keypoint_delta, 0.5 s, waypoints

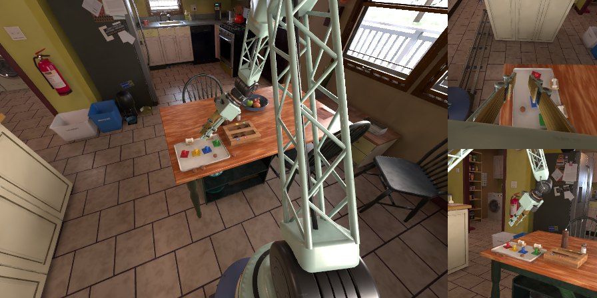R -110 598 709, -64 75 -16, -23 1 97, 38. Camera 838, 0 71 70, 100 0 0

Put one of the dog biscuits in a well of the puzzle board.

R488552529618549504574549483
